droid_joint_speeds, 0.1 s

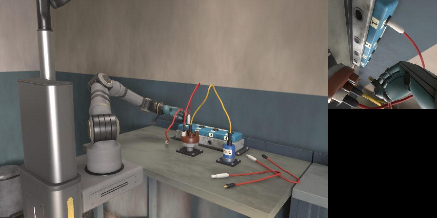R joints -62 54 -56 91 -48 64 42, 519 -37 157, -31 -92 -23, 93 -34 12, 8, tips 13 30 103, 18 50 105, 3 51 105. Torso joints 518. Base. Camera -560 -801 463, 76 62 -19, 64 -77 1

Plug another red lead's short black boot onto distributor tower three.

[-0.13, 0.01, -0.11, 0.45, -0.42, -0.43, 0.02, 1.00, 0.000, 0.000, 0.000, 0.000, 0.000, 0.000, 0.000, 0.000, 0.000, 0.000, 0.000, 0.000, 0.00]
